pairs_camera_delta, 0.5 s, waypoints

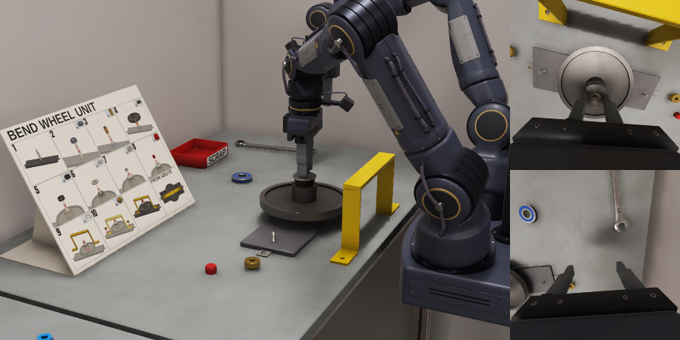R 168 -166 2016, 0 95 32, 45 -29 84, 80. L 106 -6 1678, 1 94 33, -33 32 -89, 31. Base. Camera 1527, -1 -94 -33

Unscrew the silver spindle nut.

R: position x=+0 y=+0 z=+0 | L: position x=+0 y=+0 z=+0 rotation rx=-0.3 ry=-0.2 rz=+0.0 grip=-22 | base forward=+0 left=+0 turn_left=+0.0
